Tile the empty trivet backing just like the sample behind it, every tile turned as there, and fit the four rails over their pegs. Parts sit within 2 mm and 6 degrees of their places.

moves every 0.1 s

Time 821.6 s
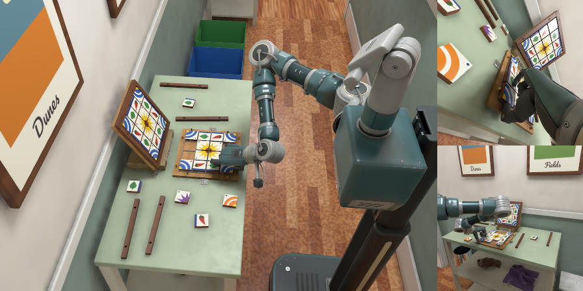C547 R510769472486591538402482508029t516517607i516577608m506545563r490543556l478542551e543692526

R500497499t499496502
Rt499497502
hold
hold
R501494500
R500487498499499500500t498498500
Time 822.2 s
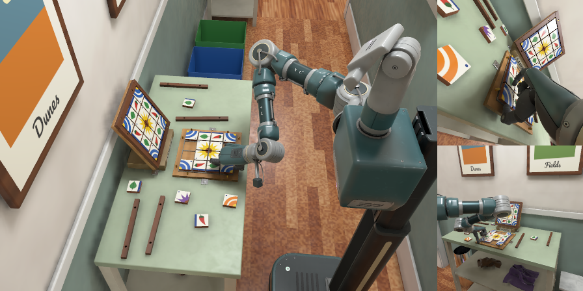C547 R510767472487591538402482508032t516515609i516579608m506545563r490543556l478542551e543691526

R497481489496498499500
R493481477492497498500t500501499i499501501m500499504r500499504l500499503e497489497
R488485465490497498500i499500501m500498507e487490489
R485490459490496497500m500498507r500498507l501498506
R483495456490496497500t501500499m500500506l500499503
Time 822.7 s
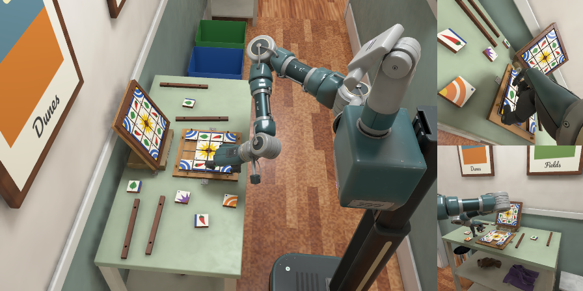C547 R505760459488596525401486506031t515515608i516579609m506543569r490541560l478540554e539687522

R484498456490496497500m500500505r500500503l500500503
R484500456489496497500r500500502l500500502e483503480
R485502456489496497500m500500502r500500502e483502478
R484503456489497497500
R485505456490497497500r500500502l501500501
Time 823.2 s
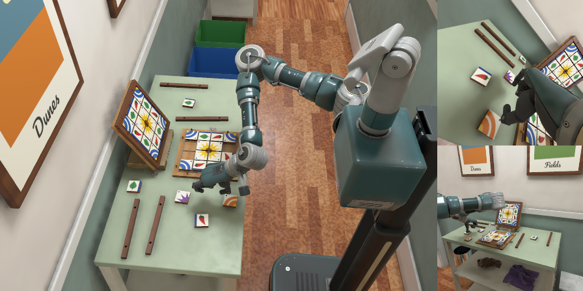C547 R497761435493600507400493502031t515515608i516579609m506543574r490541565l478540558e530689511

R485507459490496497500
R487510463490496497500
R490510473490497497500l500499501e496509492
R494510482491497497500
R497507491493498498500
